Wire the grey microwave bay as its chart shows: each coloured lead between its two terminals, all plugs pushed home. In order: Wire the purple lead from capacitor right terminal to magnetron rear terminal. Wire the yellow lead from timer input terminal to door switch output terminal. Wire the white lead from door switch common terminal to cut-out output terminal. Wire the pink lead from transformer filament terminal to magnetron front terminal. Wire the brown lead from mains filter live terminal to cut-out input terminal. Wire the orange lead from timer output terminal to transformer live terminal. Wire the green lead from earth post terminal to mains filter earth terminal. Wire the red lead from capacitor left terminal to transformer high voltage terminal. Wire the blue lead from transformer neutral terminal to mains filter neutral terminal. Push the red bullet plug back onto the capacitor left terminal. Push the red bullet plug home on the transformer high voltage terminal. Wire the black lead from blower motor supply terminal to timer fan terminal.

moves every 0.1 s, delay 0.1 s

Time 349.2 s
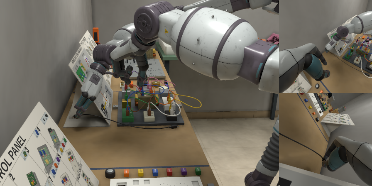C519 R443614538453588502494499400000t522546653i524573656m509555579e543542644 L497574493516594530589500454011t522464653i524420655m509446593e599546394

R507457505498510483500e492475503 L499512517
R509458507498510483500e495476505 L499511517
R512460508498510483500e497478506 L500511517
R514460509497509483500e499480508 L500510516
R517463509496509483500e501483510 L500511517
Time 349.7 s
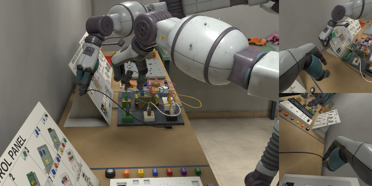C519 R450592542482598504475499403000t522546653i524573656m509556578e540530648 L497579502516594530589500454011t522464653i524420655m509446593e595550398

R519466510495510483500e503486512 L500512517
R520467511495510483500e504487515 L499511517
R521468511494510484500e506489516 L499511517
R523473512494510484500e508493518 L500512517
R524473512493509484500e510494520 L499509516
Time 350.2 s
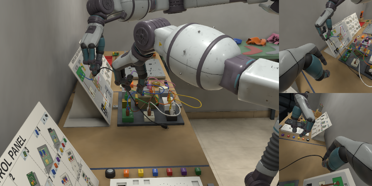C519 R463575547510599495458499409000t522546653i524573656m509556578e543524656 L497585511516594530589500454011t522464653i524420655m509446593e591555403

R524476512492509484500 L500511517
R525480512492510484500 L500512517
R525480511491510485500 L499511517
R525483511491510486500 L499511516
R525486511490510486500 L500511516
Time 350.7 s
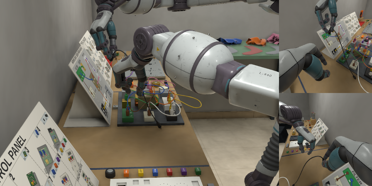C519 R477563552533591476442500418000t522546653i524573656m509556578e551524668 L497591520516594530589500454011t522464653i524420655m509446593e588560408

R525487511489509486500e521504525 L500510517
R524490510489509487500 L500511517
R521492508491508488500 L499511517
R518497506492507490500 L500512516
R512497504493506493500 L499512515
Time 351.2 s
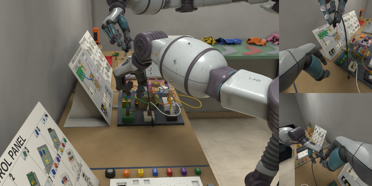C519 R490557556546577455430500429000t522546653i524573656m509556578e562526680 L497597529516594530589500454011t522464653i524420655m509446593e585564414

R509498503494504495500t500506498i501491497 L500513515
R506499501496502496500t500504499i501492498 L501515514
R504501502498502497500t501503499i501494498m500500502 L501516513
R503501504m500500503 L500516510
R502501508 L501517509
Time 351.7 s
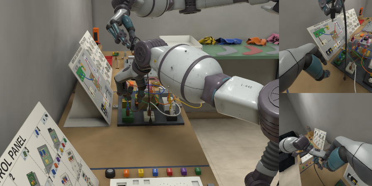C519 R493556557548571448426500432000t522545653i524573655m509556579e565528683 L497604535516594530589500454011t522464653i524420655m509446593e583568418

R503502515i501495499m500499502 L502518508
R504504520 L503519506
R504504519 L502516504
R503503514 L502512503
R501501507
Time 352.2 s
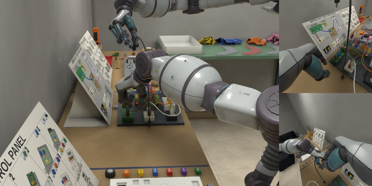C519 R494558565548571448426500433000t522545653i524573656m509555582e570529688 L497612539516594530589500454011t522464653i524420655m509446593e584573421

hold
hold
hold
hold
hold
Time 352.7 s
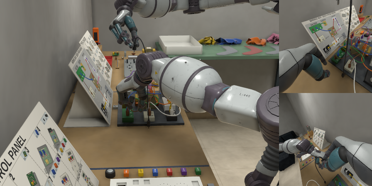C519 R494558566548571448426500432000t522545653i524573656m509555582e571529689 L498613539516594530589500454011t522464653i524420655m509446593e585573421

hold
hold
hold
L506507504501497499500e503504499
Re500497501 L512513508503493498500e509510501
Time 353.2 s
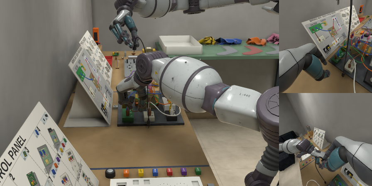C519 R494558566548571448426500432000t522545653i524573656m509555582e571529689 L498614539516594531589500455011t522464653i524420655m509446593e585574421

L516516510503492498500
L514513510503492499500
Rm500500501 L515516510504492498500
L516517510504492498500
L514516510503492498500
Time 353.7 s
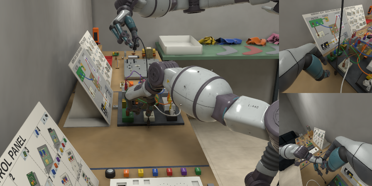C519 R495558566548571448426500432000t522545653i524573656m509555583e571528689 L506622545514591539595498469011t522464653i524420655m509446593e593583423

L513517510503493499500
L510518510502495499500
L507519510
L504516508500499500500
L502513506
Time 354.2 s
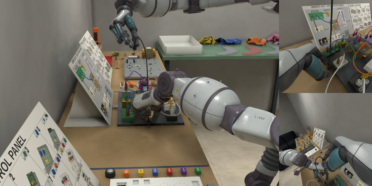C519 R495558566548571448426500432000t522545653i524573656m509555583e571528689 L511631550513589543597498477011t522464653i524420655m509446593e599590428

L501509504
L501505502
L501502501
hold
hold
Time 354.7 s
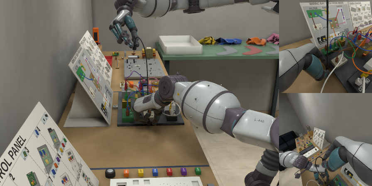C519 R495558566548571448426500432000t522545653i524573656m509555583e571528689 L511634551512590543597498477011t522464653i524420655m509446593e599591429

hold
Lt500497500i500504500
Lt500495500i500505500
Li500505500
Lt500496500i501505500
Lt500496500i501505500
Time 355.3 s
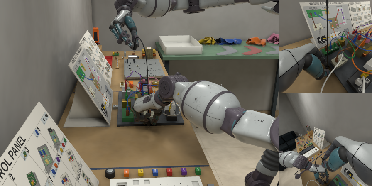C519 R495558566548571448426500432000t522545653i524573656m509555583e571528689 L511634551512590543597498477004t522460653i524425655m509446593e599591429

Lt500496500i501505500
Lt500498500i500501500
Lt500495498i501506498m500500499
Lt501489496i502512495m500500496
Lt501484495i502517494
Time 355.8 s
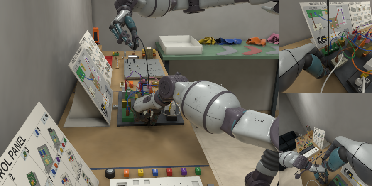C519 R495558566548571448426500432000t522545653i524573656m509555583e571528689 L511634551512590543597498477000t522457653i525428655m509446592e599591429

Lm500500496
Lt502485495m500500496
Lm500500496
Li503515494m500500496
hold
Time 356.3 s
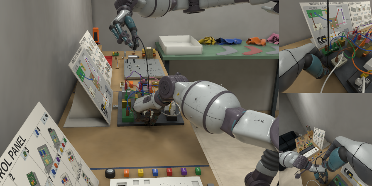C519 R495558566548571448426500432000t522545653i524573656m509555583e571528689 L511634551512590543597498477000t521456653i524429655m509445585e599591429

L500493500m500500496
R501501501 L500481501e494493496
R502502503 L500466502501500500500m500500496e489489494
R503504505500501500500 L501455503501501500500
R503505506 L502450505501501500500m500499498
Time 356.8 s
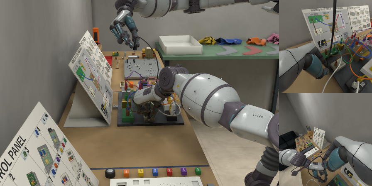C519 R495559567548571448426500433000t522545653i524573656m509555583e572528690 L512621552512589544597498477000t521456652i525429655m509445580e596588427

R503504507500501500500 L502447507501501500500
R507507513500503500500 L505451514501501500500
R512513522500504500500 L509458525502502500500
R518517532499506500500 L514468536502502500500e479500522
R521520539499507500500 L518479544e480505529
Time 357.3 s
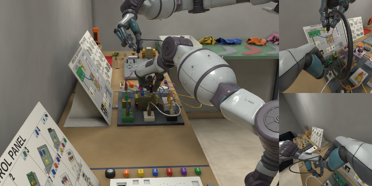C519 R500564576544571445422500437000t522545653i524573656m509555583e582528697 L516598562513588546597499474000t521456652i525429655m509444579e586585432

R523522543500507500500 L517488544501501500500
R523523543500507500500 L515496536
R523523542500508499500 L510499526501501500500t504486496
R524523541500508499500 L508500519
R524523541500507500500 L507500516501501500500
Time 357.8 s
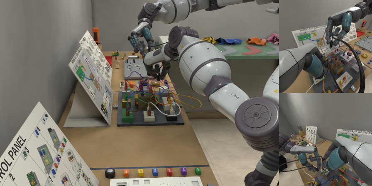C519 R512576599536570439414500450000t522545653i524573656m509555583e607524710 L523595580513587547596500473000t522456653i525429655m509444579e581589446

R524522542500507500500 L507500517
R523523543501508499500 L508501522
R523524543500508499500 L512502532501500500500e494508525
R523526541500507500500 L515505539501501500500
R522528540500507500500 L517508542501501500500
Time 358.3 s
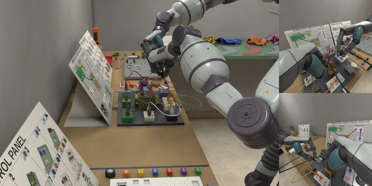C519 R524589621527570434407500462000t522545653i524573656m509555583e628514717 L528595594514586548596500472000t522456653i525429654m509444579e579593457

R520533535500508500500 L516515539501501500500
R517539530501509499500 L513524532502501501500
R512545523501508499500 L509535522502501501500e514514512
R507548518500506500500 L505544511e518513502
R504541513500504500500t501505499 L502540504
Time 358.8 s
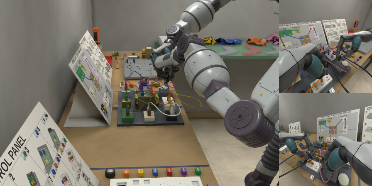C519 R531608635518570431403501475000t522545653i524573656m509555583e634510718 L534608609515586550595501470000t522456653i525429654m509444579e582599468

R502526509t502506499i501493498m500501499 L500526501501500500500
R501513506501501500500t502507498i501492497m500501498 L500513500
R500510505t501505499i501495498 L501510499
R501510505t499505499i501494498 L501510500
R500510505m500499501 L500510500
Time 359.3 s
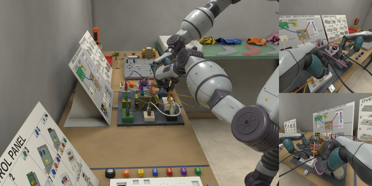C519 R532620639516570431403501478000t523545653i524573655m509556581e631515717 L535619609515585550595501470000t522456653i525429654m509444579e588603467

R500506504 L499506500
hold
hold
hold
R500500500
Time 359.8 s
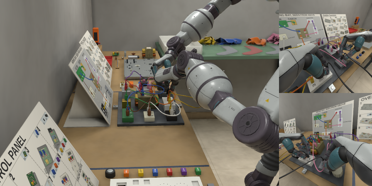C519 R532621640516571431403501478000t522545653i524573655m509555582e631516717 L535621609515585550595501470000t522456653i525429654m509444579e589604467

R500500500500501500500
hold
R500500500
hold
R499500499501500499500t500507498i501492498 L500500500500500499500
R499501498502499495500t500508498i501491498m500501499 L499501499500500497500
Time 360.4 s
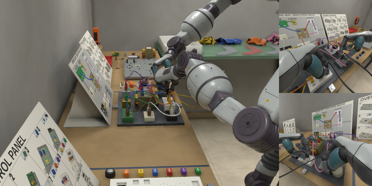C519 R532621640516571431402501479000t522545653i524573655m509555582e631516717 L535621609515585550595501470000t522456653i525429654m509444579e589604467

R498501498503499492500m500501498 L498502499501500495500
R497501499504500491500i501490497m500501497 L497502499501500494500
R497501499504500492500t501508498 L498502499501500494500
R499502499503500495500t501510497i502489496 L499503499
R500503500t501509497i502491497 L500505500t504485495
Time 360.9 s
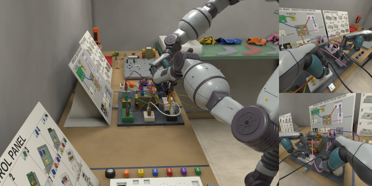C519 R531622640525571435403514478000t521545653i524572655m509556579e629517717 L534622609522583551595493470000t522456653i525429654m509444579e588603467

R501503500 L500504500
R500503500t501508498 L500503500t501485495
R500504500 L500504500
R500504500 L500504500
R500504499 L500504500e498498499
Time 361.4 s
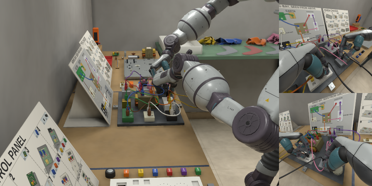C519 R531624640526572436404516479000t521545653i525572655m509556579e628518717 L534624609522583552595493470000t521456653i525429655m509444579e588603467

R500504499t501509497i501490497 L500505501
R500506500t501511497i501489497 L500506501
R500506500t501513496i501487496 L501507500
R501506500t502514495i502486495 L500507500
R500505500t502516495i503484494 L500508501
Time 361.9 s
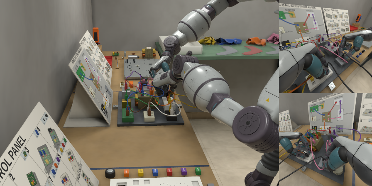C519 R531626639526572436404516479000t521545653i524572655m509556579e628519716 L534625609522583552595493470000t521456652i525429654m509444579e589603467

R500506500t502517494i503483494 L501509501
hold
R501503500 L500503501
R501501500 L500501501
hold
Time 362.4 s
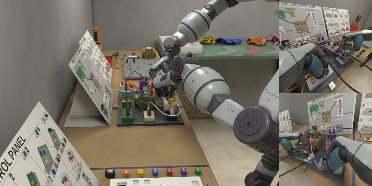C519 R531626640526572435404516479000t521545653i525571655m509556579e627519716 L534626609522583552595493470000t521456652i525430654m509444579e589603467

hold
R500501500
R499500500t502513496i502487495m500500502
Rt501504498i500496498
Rt501496500i499504500m500499507
Rt501494500i499505500m500499511
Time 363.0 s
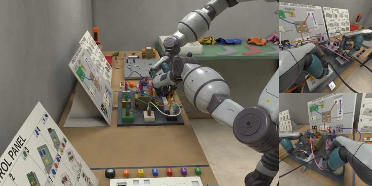C519 R531626639526572436404516479000t521544653i524572655m509556581e628519716 L534626609522583552595493470000t521456653i525430654m509444579e589604467

R500500500i499506500
R500498498m499500506
R500497497i500502500
R500498497m500500502
Ri500499500
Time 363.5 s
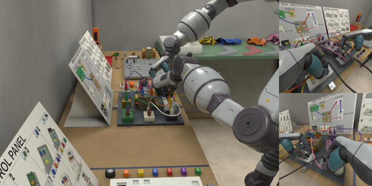C519 R531625639526572436404516479007t522539653i524578654m508555592e628519716 L534626609522583552595493470000t521456653i525430654m509444579e589603467

R500500500
hold
Rt500501500
Rt500504500i501497500
hold
Rt500504500i500497500
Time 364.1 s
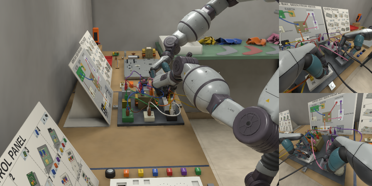C519 R531625638526572436404516479003t522541653i524575655m509555593e628519716 L534626609522583552595493470000t521456653i525430654m509444579e589603467

Rt500499500i500497500
Ri500497500
Ri500496500
Rt500501500i500501500
Rt500507498i501496498m500500498
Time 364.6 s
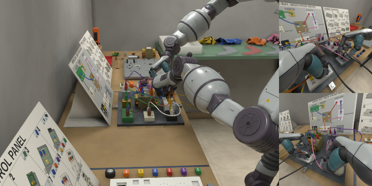C519 R531625638526572436404516479002t522540653i524571655m509555593e628519716 L534626609522583552595493470000t521456653i525430654m509444579e589603467

Rt501513496i502490496m500499496
Rt501517495i502485495
Rm500500496
Rm500500496
Rm500500496
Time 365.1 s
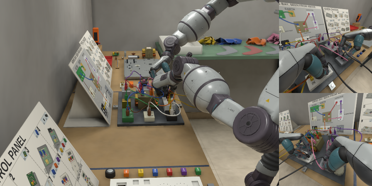C519 R531625638526572436404516479000t521544652i524570654m509554588e628519716 L534626609522583552595493470000t521456653i525430654m509444579e589603467

Rm500500496
R500500500500500501500m500500496
R501500499502500503500
R502501498504499504500m500500496
R501502498
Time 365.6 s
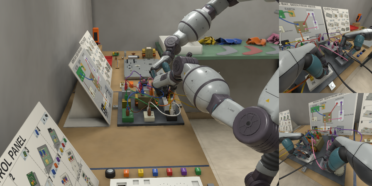C519 R531625638524574437403514479000t521544653i524570654m509554582e628518717 L534626609522583552595493470000t521456653i525430654m509444579e589603467

R500504499501500501500
R500506500m500502498
R501507500
R501508500
R501508500
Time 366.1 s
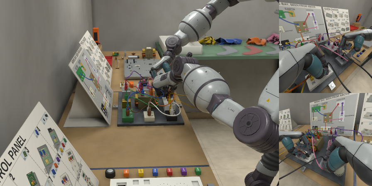C519 R531626638523575438403512479000t522544653i524570654m509556578e628518717 L534626609522583552595493470000t521456652i525430654m509444579e589603467

R501506500
R500500500
hold
hold
hold
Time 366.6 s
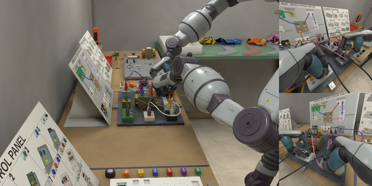C519 R532627638523575439403512479000t520544652i524570654m509556578e628519717 L534626609522583552595493470000t521456653i525430654m509444579e589604467

Rt502513496i502488496m500499501
R500500500t502506498i501495498m500498504
Rt501498500i499503500m500500508
Rt501496501i499506501m500499508
Rt501496501i499506501
R499500500t501496501i499505501m500500503
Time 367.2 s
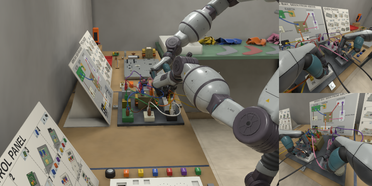C519 R532627638523575439403512479004t521540653i524575655m509554587e628519717 L534626609522583552595493470000t521456652i525430654m509444579e589603467

R499497500t500498500m500500503
R499494500i500502500
R499494500t500501500m500500503
Ri500500499m499500503
R500500500i500499500
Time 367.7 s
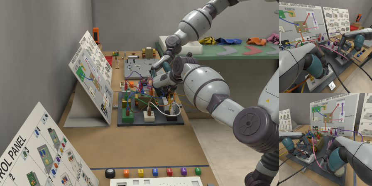C519 R531625638523575439403512479006t521539653i524578655m509554591e629518717 L534626609522583552595493470000t521456652i525430654m509444579e589603467

hold
Rt500502500
Rt500505500i500496500
Ri500494500
Rt500500499i501494500
Rt500499500i501494500
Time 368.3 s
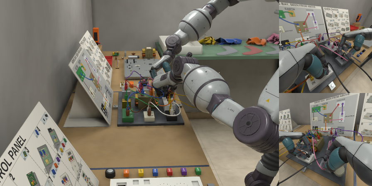C519 R531625638523575439403512479001t521542654i524573655m508554593e629518717 L534626609522583552595493470000t521456652i525430654m509444579e589603467

Rt500502499i500498499
Rt501509498i501493497m501500499
Rt501516496i502488495m501499496
Rt502519494i503484494
Rt502517495m500500496
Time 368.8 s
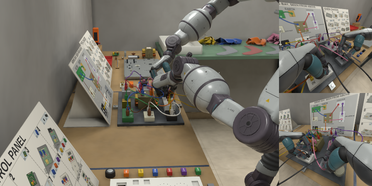C519 R531625638523575439403512479000t521543653i524570655m509554590e629518717 L534626609522583552595493470000t521456652i525430654m509444579e589603467

Rm500500496
Rm500500496
Rm500500496
R500500500500499501500
R501501500497499502500m500500496
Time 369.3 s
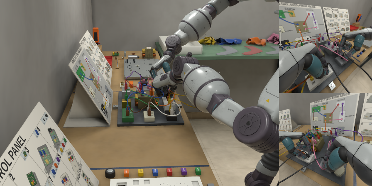C519 R531625638523576439403512478000t521544653i525570655m509554584e629518717 L534626609522583552595493470000t521456652i525430654m509444579e589603467

R501502501495500503500
R501503501
R500504501m500501498
R500505500
R500506500
